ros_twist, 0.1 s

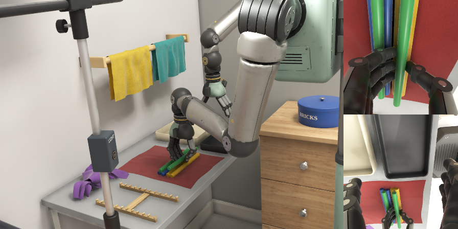R 463 -206 896, 1 0 -100, -100 0 -1, 126, tips 0 -75 145, 23 74 147, 0 74 147, -23 74 147. L 492 12 799, 7 1 -100, -100 -2 -7, 11, tips 0 15 145, 23 -13 147, 0 -14 146, -23 -14 147. Base. Camera -245 1092 1393, 55 -78 -31, -83 -55 -9

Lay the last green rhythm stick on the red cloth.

right_twist: {linear: {x: 0.000, y: 0.000, z: 0.000}, angular: {x: 0.00, y: 0.00, z: 0.00}}
right_gripper: {position: 0.126}
right_thumb: {thumb_x: 0.000, thumb_y: 0.000, thumb_z: 0.000}
right_index: {index_x: 0.000, index_y: 0.000, index_z: 0.000}
right_middle: {middle_x: 0.000, middle_y: 0.000, middle_z: 0.000}
right_ring: {ring_x: 0.000, ring_y: 0.000, ring_z: 0.000}
left_twist: {linear: {x: 0.003, y: -0.003, z: -0.019}, angular: {x: 0.00, y: 0.00, z: 0.00}}
left_gripper: {position: 0.000}
left_thumb: {thumb_x: 0.000, thumb_y: 0.000, thumb_z: 0.000}
left_index: {index_x: 0.000, index_y: 0.000, index_z: 0.000}
left_middle: {middle_x: 0.000, middle_y: 0.000, middle_z: 0.000}
left_ring: {ring_x: 0.000, ring_y: 0.000, ring_z: 0.000}
cmd_vel: {linear: {x: 0.000, y: 0.000}, angular: {z: 0.00}}
